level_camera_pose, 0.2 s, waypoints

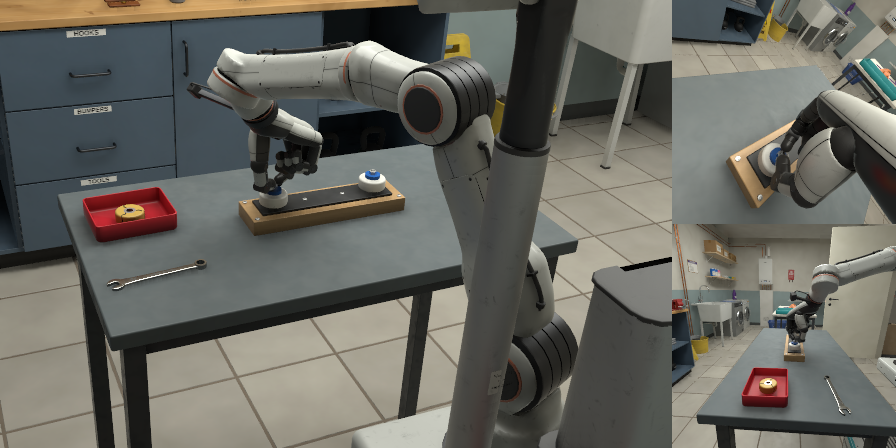R -69 720 1422, -1 100 0, 58 0 81, 0, tips 24 52 155, 26 80 156, 9 63 96, -14 58 85, -31 57 77. Camera 791, 3 49 87, 100 -6 0
R483680605499600500558500581000t500500500i500500500m500500500r500500500l500500500

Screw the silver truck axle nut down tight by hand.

R482680605501600500583499556000t501506497i501495498m500500496r500501497l500501498
